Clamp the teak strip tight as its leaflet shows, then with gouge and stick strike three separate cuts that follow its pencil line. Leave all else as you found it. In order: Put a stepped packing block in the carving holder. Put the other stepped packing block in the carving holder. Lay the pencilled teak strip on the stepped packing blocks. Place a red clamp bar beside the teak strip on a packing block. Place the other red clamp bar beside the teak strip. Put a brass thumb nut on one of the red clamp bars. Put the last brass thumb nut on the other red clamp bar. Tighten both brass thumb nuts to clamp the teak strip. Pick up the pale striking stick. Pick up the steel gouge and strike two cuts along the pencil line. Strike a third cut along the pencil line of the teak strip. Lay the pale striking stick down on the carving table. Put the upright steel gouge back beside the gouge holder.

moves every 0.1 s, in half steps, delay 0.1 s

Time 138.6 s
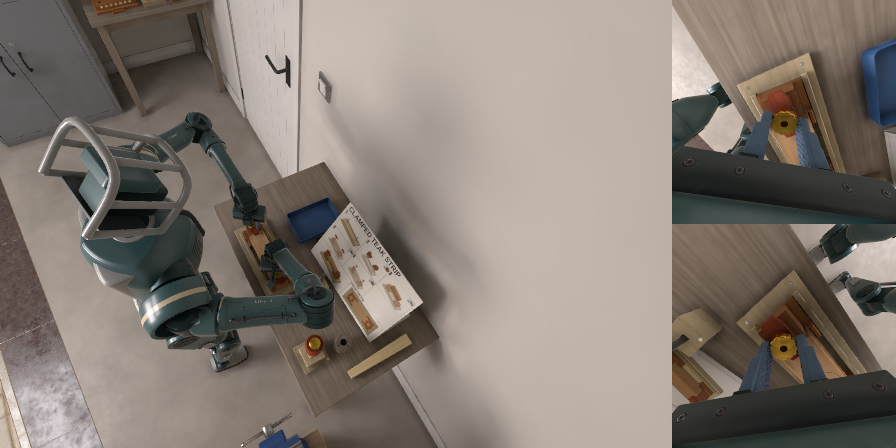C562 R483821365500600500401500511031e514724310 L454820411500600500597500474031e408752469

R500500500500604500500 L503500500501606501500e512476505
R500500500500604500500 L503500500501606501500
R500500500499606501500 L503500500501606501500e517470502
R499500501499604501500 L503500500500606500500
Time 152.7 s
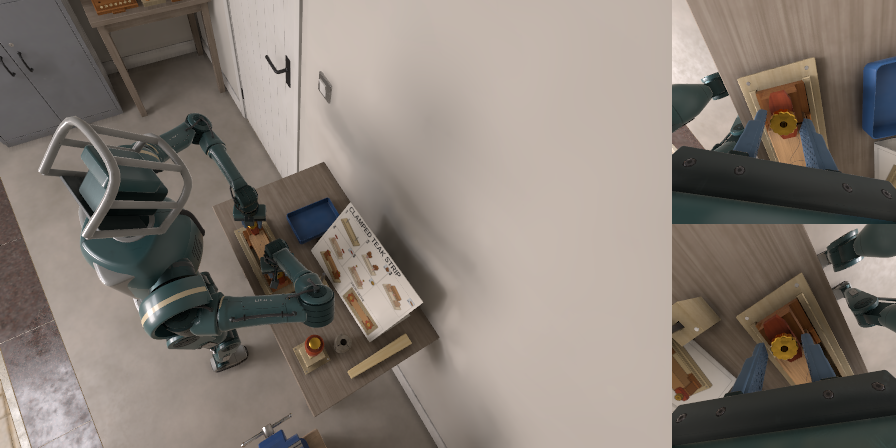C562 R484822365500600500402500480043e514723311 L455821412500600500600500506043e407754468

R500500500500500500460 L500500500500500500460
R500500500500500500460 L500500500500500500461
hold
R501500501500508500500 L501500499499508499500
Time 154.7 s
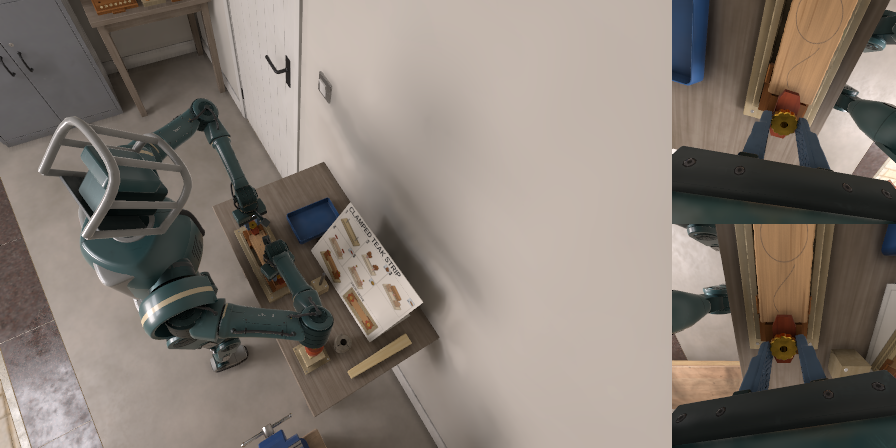C562 R484822364500600499584500554031e513739301 L454821412500600500409500459031e416736469

R502500507501604499500 L500500497499604501500
R502500507503604500500e497518494 L500500497500606503500e515472492
R502500507501604499500 L500500497500606503500
R503500508501604499500 L500500497500606503500
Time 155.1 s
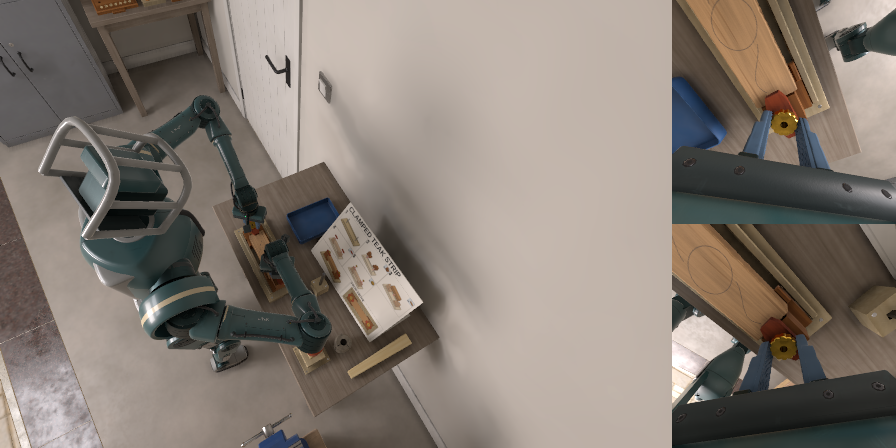C562 R483822364500600499598500479031e512744299 L455821412500600500407500536031e419732468

R503500508501604499500 L499500499500604503500
R505500507503604497500 L499500499501604501500
R505500507503606497500e494516495 L499500499503606503500
R505498507500604497500 L499500499503606503500
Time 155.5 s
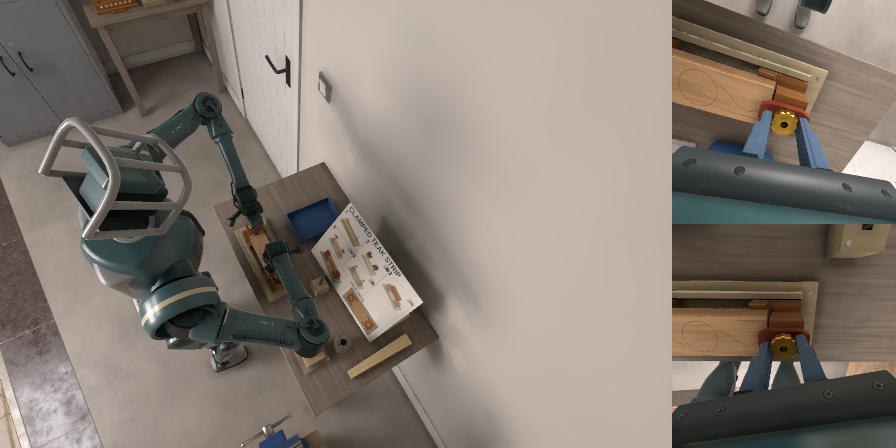C562 R483822364499600499554500416031e511749296 L455821412501600500458501591031e421728467

R506498505500604497500 L497500500503606503500
R506498505500604497500 L497500500503604503500e516476488
R506498505500604497500 L497500500503604503500
R506498505500598497500 L499500501503598503500
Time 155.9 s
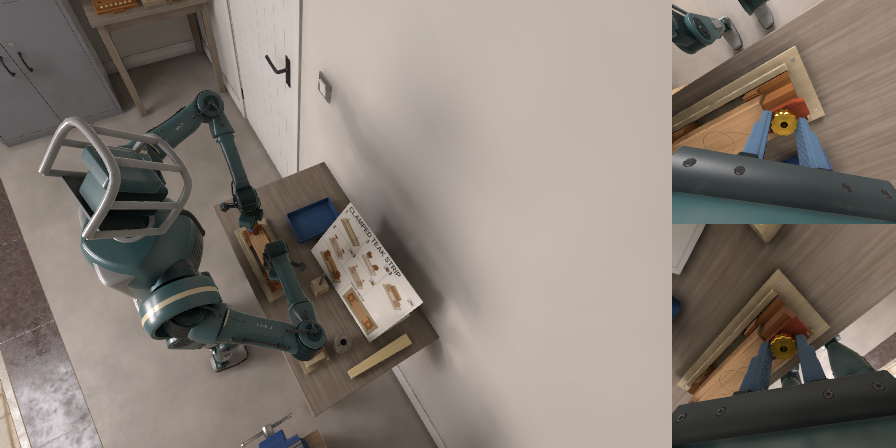C562 R483822364499600500479499402031e509754295 L455821411501600500535500594031e424723465

R504498504500562497500 L499500501501560501500
L497500503501522501500
R504498504500504500500
hold
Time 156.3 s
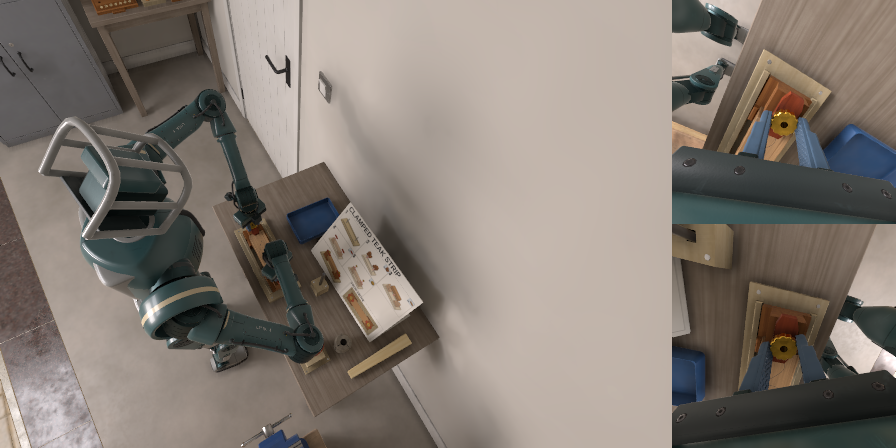C562 R483822364500600500445499417031e508756294 L455821411500600500567500574031e425721464

hold
R506498503501498499512 L499500501501498501512
hold
R503500503
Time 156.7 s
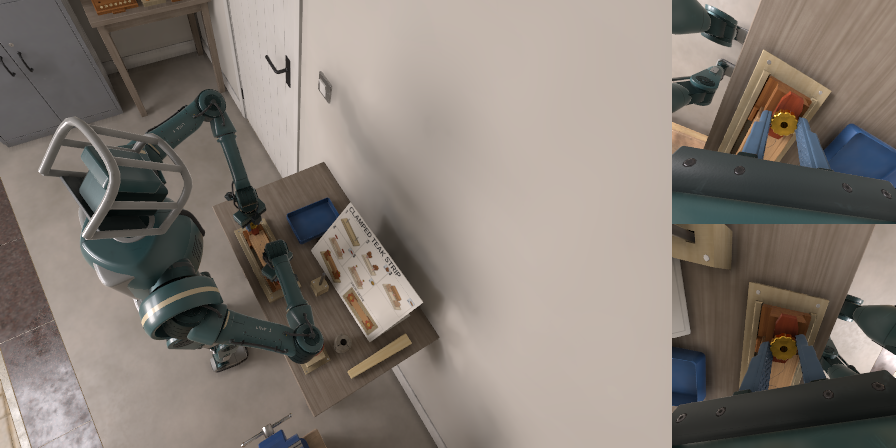C562 R484822365500600500444500417038e508755294 L455821411500600500567500574041e425721464

hold
R499500499500492500500 L500500500500492500500
R499500499500456500500 L500500500499456499500
R500500500500418500500e510478509 L500500500500418497500e493512507
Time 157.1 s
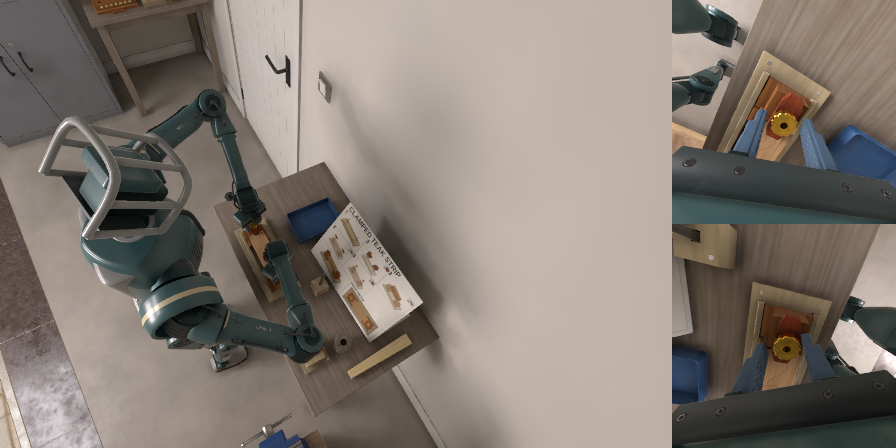C562 R484822365500600500450500413043e508755294 L455821411500600500562500579043e424722464

R500500500500400500500 L499500501501400499500
R500500500500396500500 L500500500500396500500
R500500500500396500500 L500500500499396499500
R500500500500396500500e509474511 L500500500499396499500e488518508
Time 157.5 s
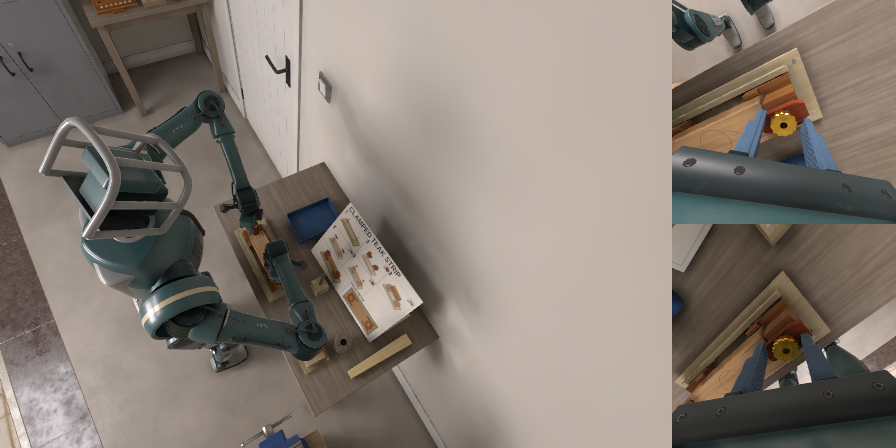C562 R484822365500600500522500402043e510750296 L455821411500600500492500600043e422727466

R500500500500396500500 L500500500499396499500
R499500501500396500500 L501500499499396499500
R500500500500396500500 L500500500500396500500
R500500500500396500500e507474510 L500500500501396499500e490518505
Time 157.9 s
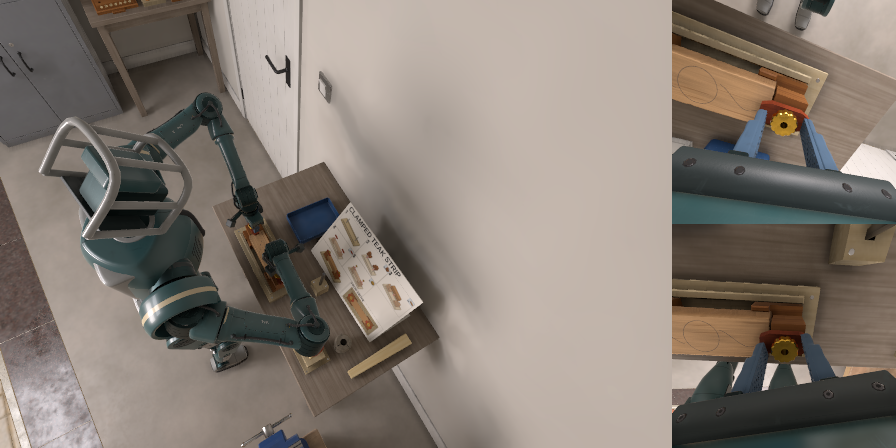C562 R484822365500600500585500447043e512745298 L455821411500600500424500565043e419731468

R500500500500396500500 L500500500500396497500
R500498500501396501500 L500500500499396499500
R500500500501396501500 L500502500499396499500e492516503
R500500500500396500500 L500500500500396500500
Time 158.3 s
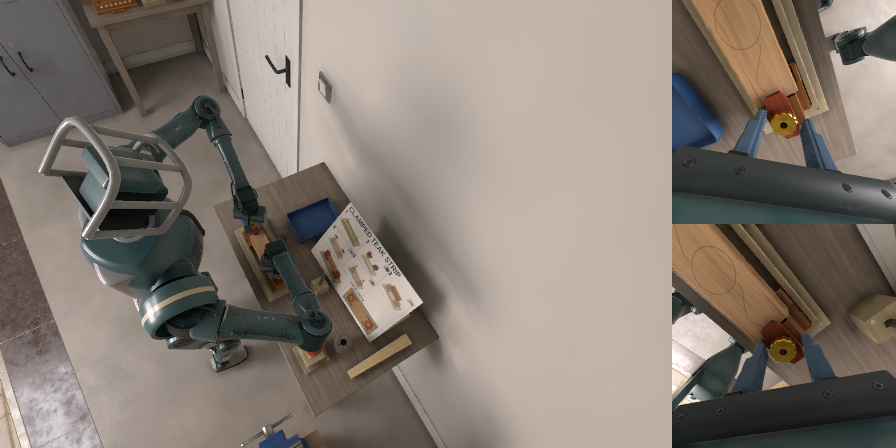C562 R484822365500600500597500522043e513740300 L454821412500600500400500492043e417735469

R500500500500396500500e505472515 L501498499499396499500
R499500499500396500500 L500500500500396497500
R500500500500398500500 L500502500500398497500
R500500500500398500500 L499500499500398500500
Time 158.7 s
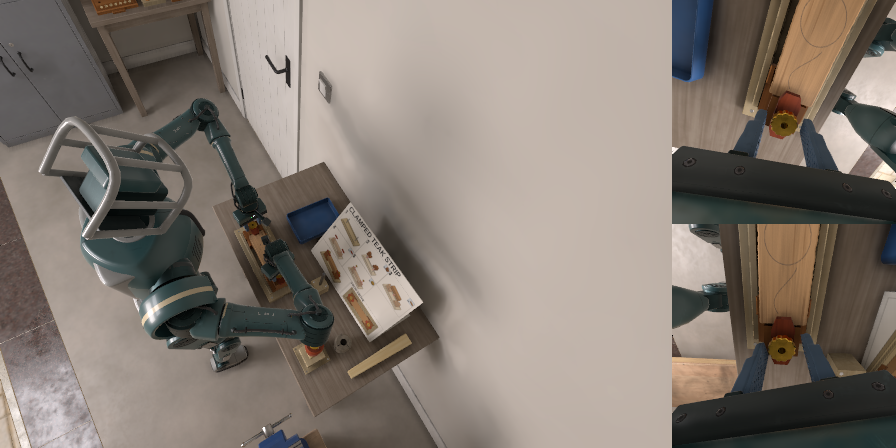C562 R484822365500600500553500585043e514735303 L454821412500600500435500424043e414740469

R500500500500396500500 L501500499500396500500
R499500499500396500500e502476513 L501500499499396499500e492518500
R500500500501396501500 L500500500499394499500
R500500500499396501500 L500500500499396499500
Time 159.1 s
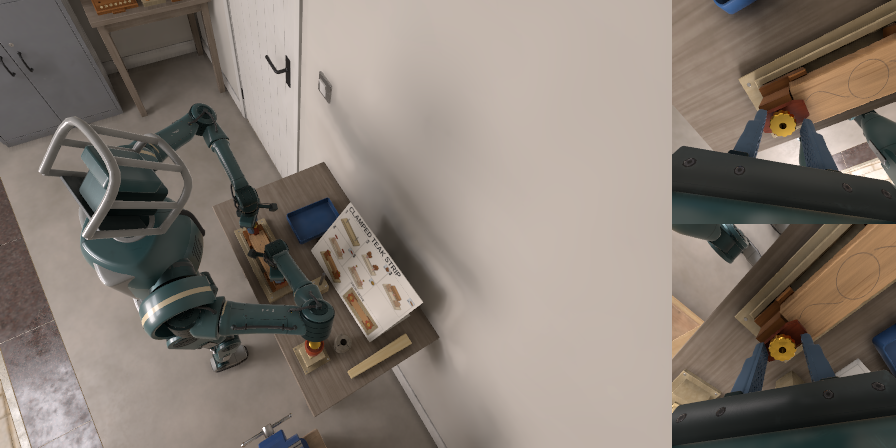C562 R484822365500600501478500598043e514731306 L455821411500600500507500400043e412745469

R500500500500394500500 L500500500500396500500
R500500500500396500500e499476516 L500500500500396500500e491520498
R500500500500396500500 L500500500500396497500
R500500500500396500500 L500500500500396497500
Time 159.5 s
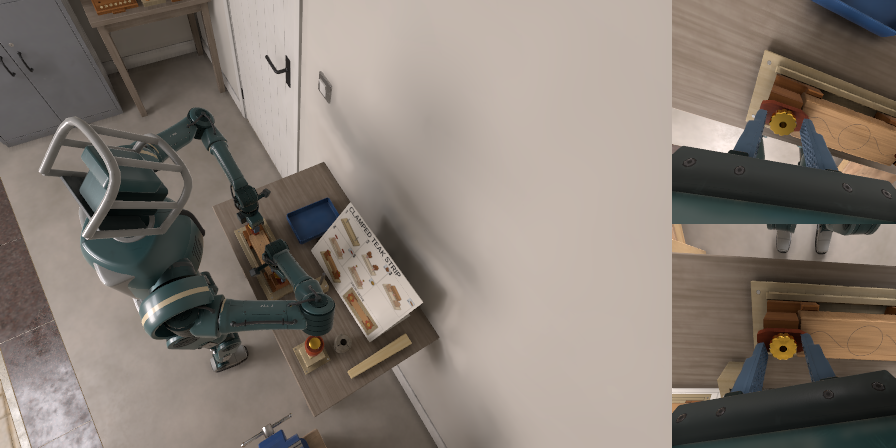C562 R484822365500600500415500553043e514726309 L455821412500600500576500435043e409750469

R500500500500396500500 L500500500499396499500e490522496
R500498500500402500500 L500500500500402500500
R500500500500440500500 L500500500500440500500
R500500500 L500500500500478500500
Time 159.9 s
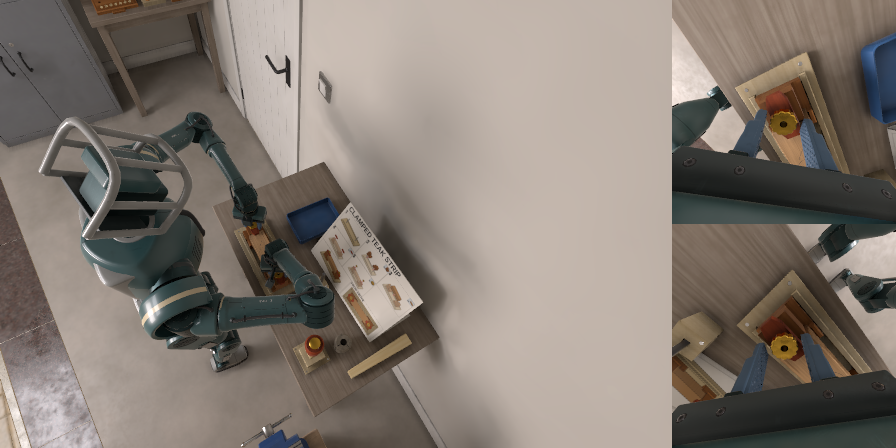C562 R484822365500600500401500483043e514723311 L455821412500600500600500501043e407755468

hold
R500500500500500500460 L501500499500500500460
R500500500500500500460 L501500499500502500460
R500500500500500500463 L500500500500502500460
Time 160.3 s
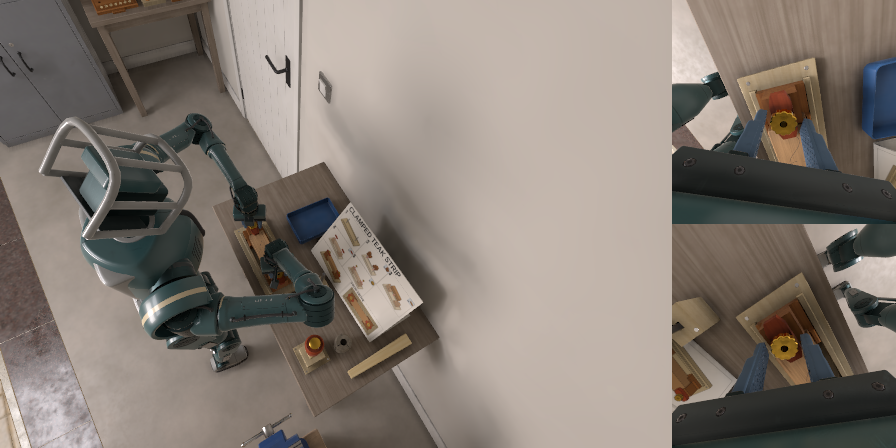C562 R483822365500600500402500480033e514723311 L455821412500600500600500506037e407755468

L500500500500500500467
hold
hold
R503500500500508500500 L501500501500508500500
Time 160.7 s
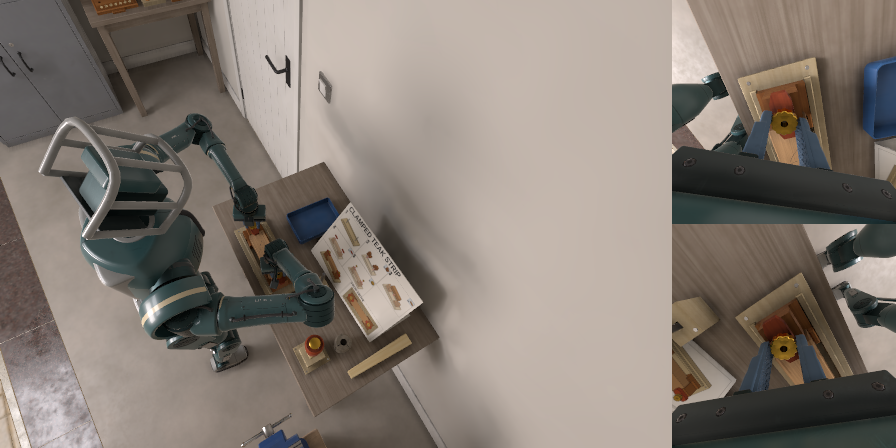C562 R483822365500600500402500480031e514723311 L454821411500600500600500505031e407755468

R501500501500544500500e501502496 L501500501500544500500
R501500501500582500500 L501500501500582500500
R501500501500602500500 L501500501500602500500
R501500501500602500500 L503500500501604501500e516472504
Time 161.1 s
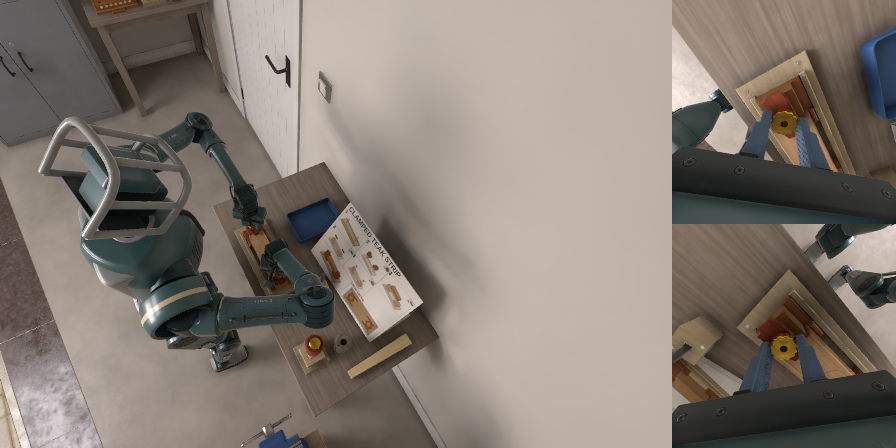C562 R484822365500600500402500521031e514726309 L454821411500600500594500465031e408752469

R500500500500604500500 L503500500501606501500
R500500500500604500500 L503500500501606501500
R499500501500602500500e500514492 L503500500501604501500
R499500501499604501500 L503500500501606501500
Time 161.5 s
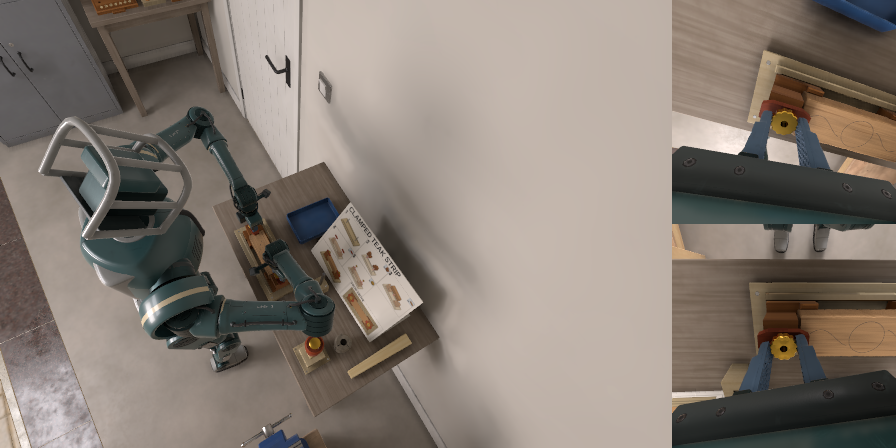C562 R484822365500600500445499584031e514730306 L454821412500600500542500409031e411746469

R500500503499606501500 L504500498500608500500
R499500504500604500500 L504500498501606499500e518472498
R499500504500604500500 L504500498501606499500
R499500504500604500500 L504500498500606500500
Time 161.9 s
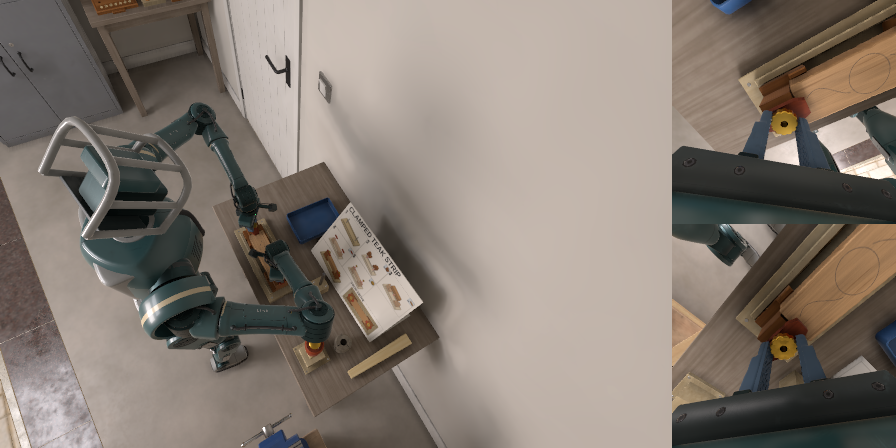C562 R484822364500600500521500598031e514735303 L454821412500600500465500406031e414741469

R499500504500604500500 L503500497500606500500
R500500506500604500500e497518494 L503500497500606500500
R500500506500606500500 L503500497500608500500
R500500506500604500500 L503500497500606500500
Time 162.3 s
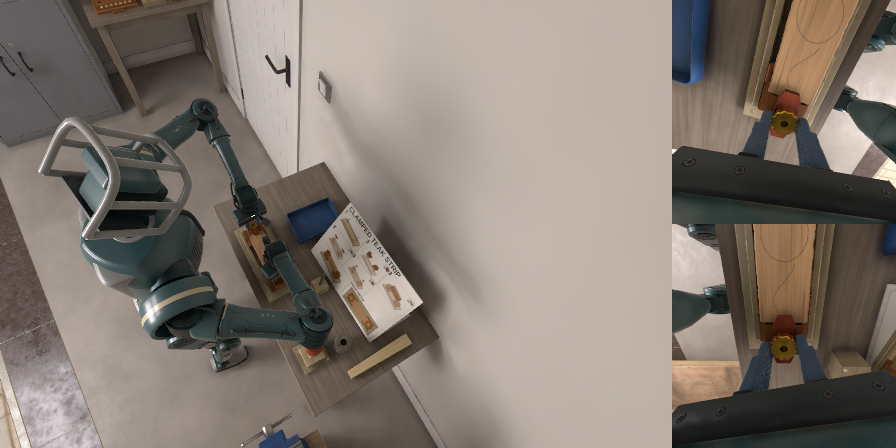C562 R484822364500600500584500554031e513739301 L454821412500600500409500458031e416736469

R502500507501604501500 L501500496501606501500
R502500507503604500500e495518493 L500502497501606501500
R502500507501606499500 L500502497499608501500
R503500508501604499500 L500502497500606503500e515476492
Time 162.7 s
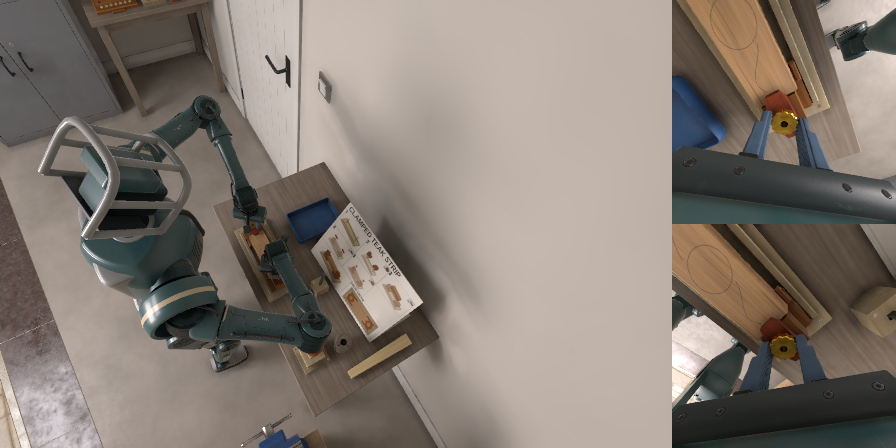C562 R483822364500600499598500479031e512744299 L455821412501600501406500535031e418732468

R503500508501604499500 L500502497500604503500
R505500507501604499500 L497502497500606503500
R505500507501604499500 L497502497502606504500
R505500507500604497500 L497502500502606504500
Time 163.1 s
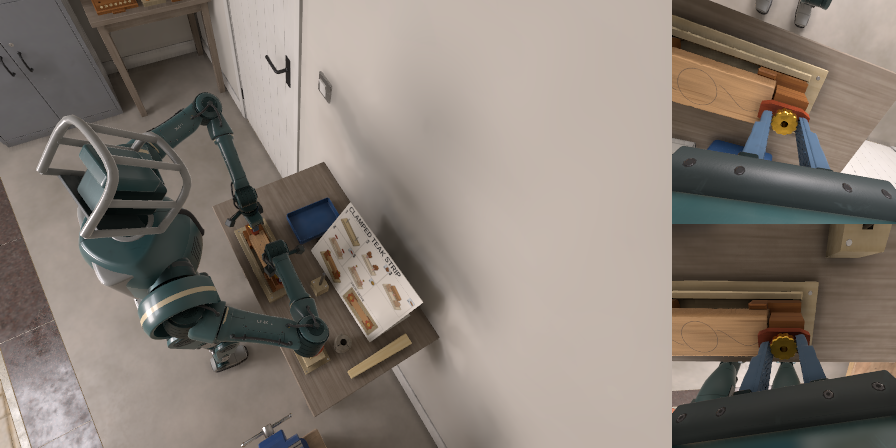C562 R483822364499600499554500416031e510749296 L455821412501600500459501591031e421727466

R506500505500604497500e497518497 L497500500502606504500
R506498505500604497500 L497500500503606503500e518476487
R506498505500604497500 L496500502501604501500
R506498505500598497500 L496500502503598503500
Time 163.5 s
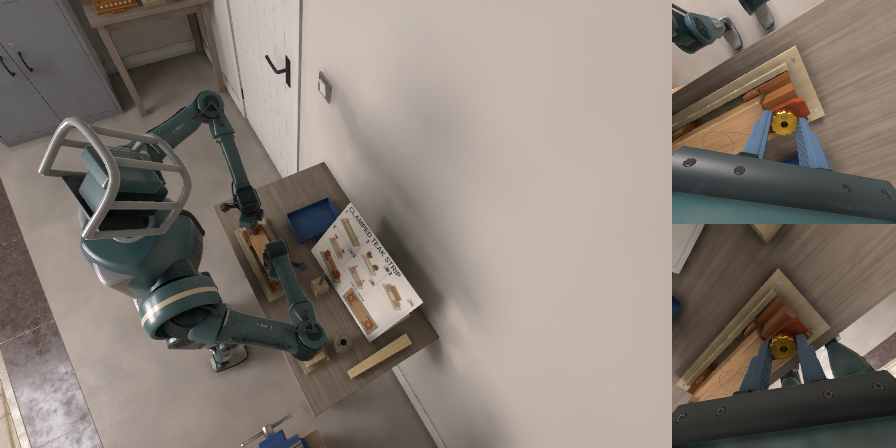C562 R483822364499600500479500402031e509753295 L455821411501600499536500593031e424723465

R506498503500560497500 L497500503503560503500
R506498503500522497500 L497500503501522501500
hold
hold
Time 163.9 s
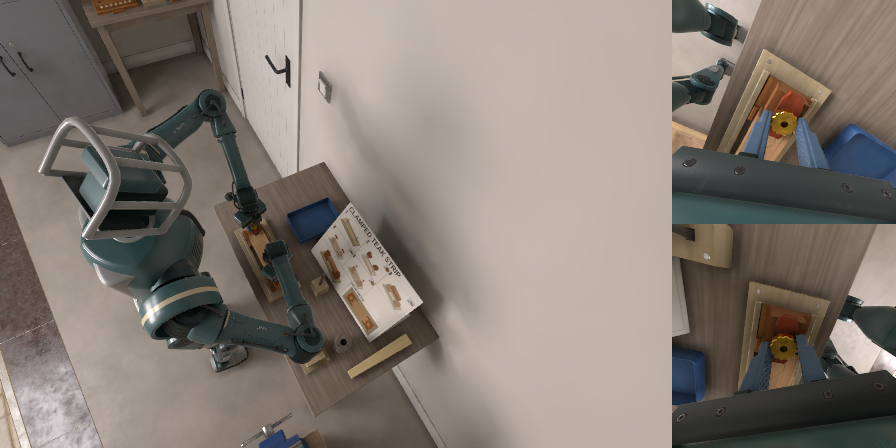C562 R483822364499600500445500417031e508755294 L455821411500600499567500574031e425721464

R506498503499500499512 L497500503501498501512
hold
hold
hold
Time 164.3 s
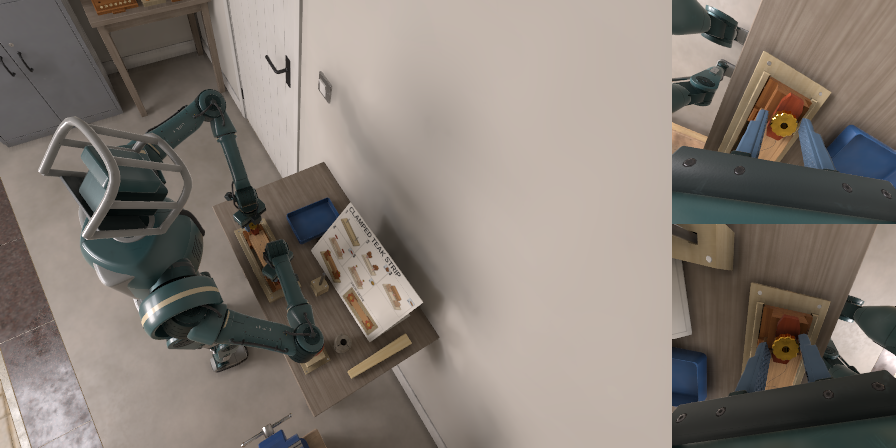C562 R484822365500600499444499417043e508755295 L454821412500600500567500574043e425721464

R499502501500492500500 L500500500500492500500
R499502501500456500500 L500500500501456499500
R500500500500416500500 L500500500500418497500e493516505
R499500499501398501500 L500502500499400499500
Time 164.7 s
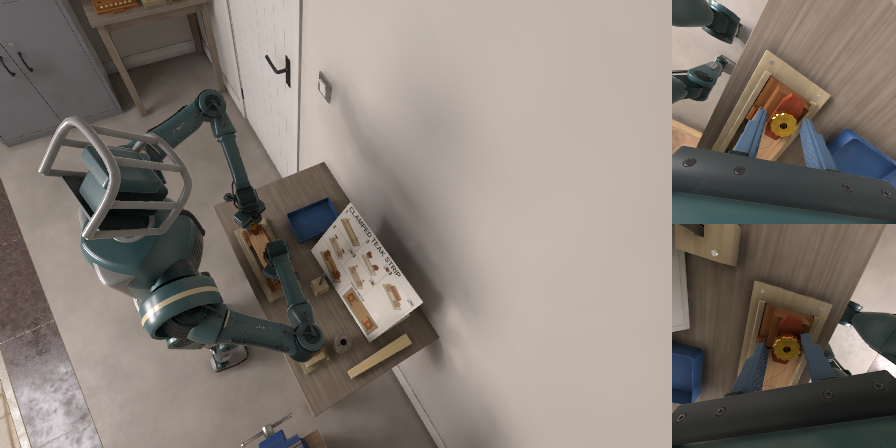C562 R484822365500600499464499407043e509754296 L455821412500600501549499587043e424723464

R499500499501396501500e510474507 L500500500499396499500
R500500500500396500500 L500500500499396499500
R500498500500396500500 L501500499499396499500e492514506
R500500500500396500500 L500500500500396500500
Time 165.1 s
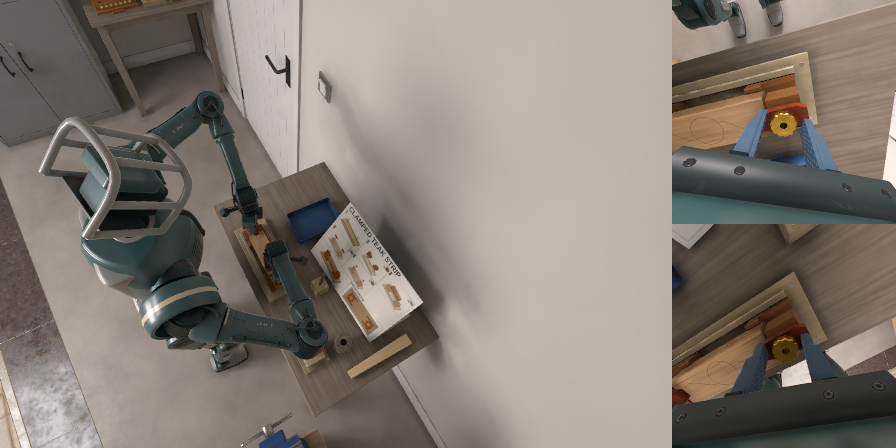C562 R484822365500600499541499409043e511749297 L454821412500600500474500596043e422727466

R500500500501396501500e507474507 L501500499500396500500
R500500500501396501500 L500500500499396499500
R500500500500396500500 L500500500500394497500
R500500500500396500500 L500500500501396499500
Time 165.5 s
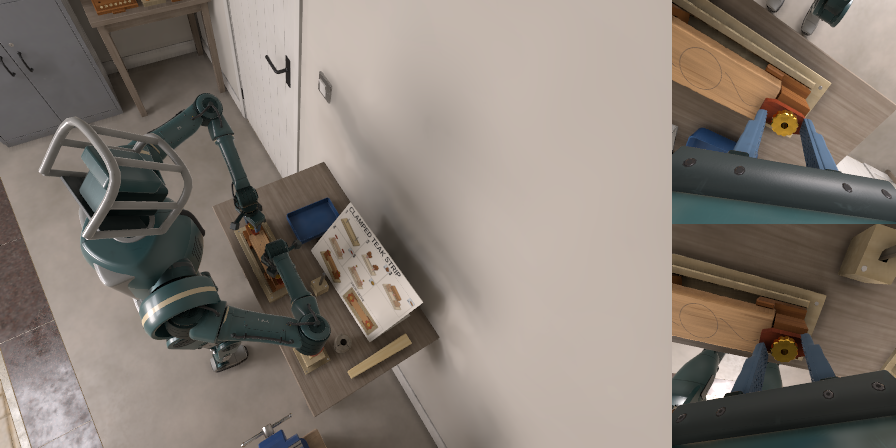C562 R484822365500600500594500465043e512744299 L455821412500600500413500549043e419732468

R500500500500396500500e506476511 L500500500499398499500
R500500500501394501500 L500502500499394499500
R499498501501396501500 L500500500499394499500e489520503
R500500500500398500500 L501500499499396499500
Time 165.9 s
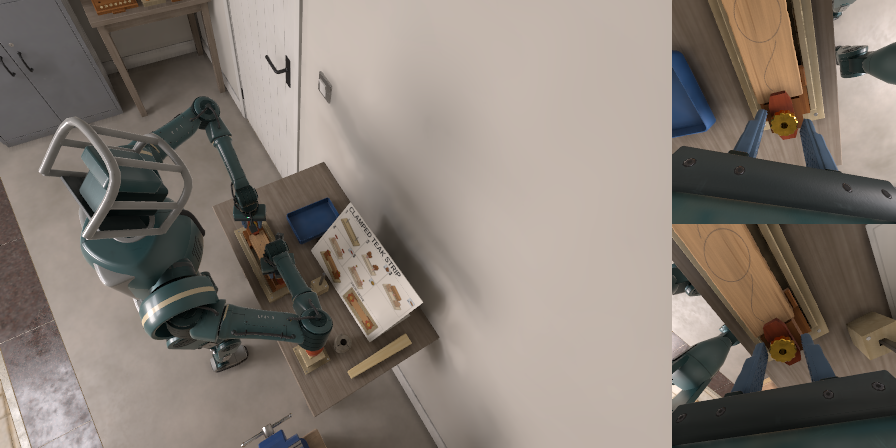C562 R484822365500600500591500541043e513739301 L455821412500600500404500473043e416737469

R500500500500396500500e503478514 L500500500500396500500
R500500500500396500500 L500500500501396499500
R500500500500396500500e503474514 L500500500500396497500
R499500499501396501500 L499500499499396499500e489520500
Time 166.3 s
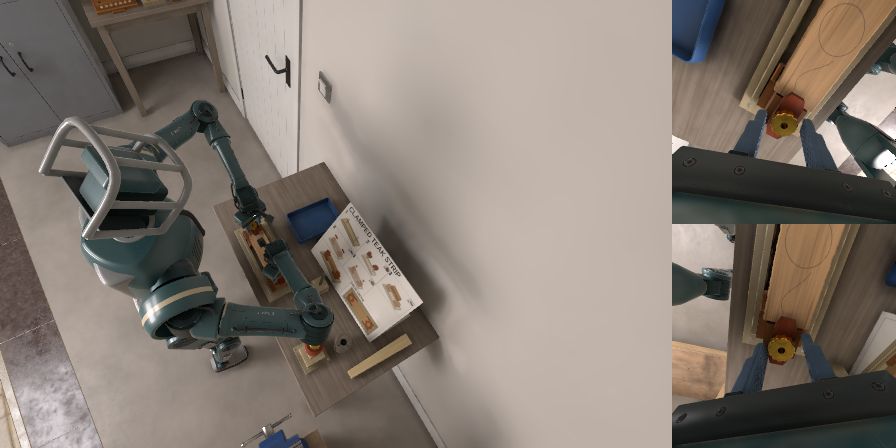C562 R484822365500600500535500593043e514734304 L455821412500600500451500413043e413742469

R500500500501396501500 L500500500499396499500
R500500500500396500500 L501500499500396500500
R500500500500396500500 L501500499500398500500e494520497
R500500500500396500500 L500500500499396499500
